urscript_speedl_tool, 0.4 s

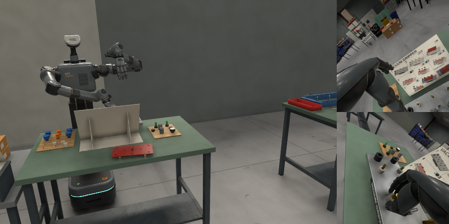R -448 608 1896, 1 100 0, 86 -1 -50, 22, tips 17 26 124, 25 64 124, 6 65 125, -14 43 57. L -365 266 1817, 0 100 0, -34 0 94, 96, tips 17 13 122, 29 -106 123, 6 -107 125, -18 -107 121. Base. Camera 692, -1 29 96, 100 4 0

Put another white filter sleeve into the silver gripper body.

speedl(in_tool([-0.017, -0.006, -0.073, 0.00, 0.00, 0.07]), a=5) # right
rq_move(153) # right
set_thumb([0.000, -0.009, 0.000]) # right
set_index([0.001, 0.014, 0.000]) # right
set_middle([0.000, 0.014, 0.000]) # right
set_ring([0.000, -0.004, 0.017]) # right
speedl(in_tool([0.000, 0.000, 0.000, 0.00, 0.00, 0.00]), a=5) # left
rq_move(0) # left
set_thumb([0.000, 0.000, 0.000]) # left
set_index([0.000, 0.000, 0.000]) # left
set_middle([0.000, 0.000, 0.000]) # left
set_ring([0.000, 0.000, 0.000]) # left
set_base([0.000, 0.000, 0.000])
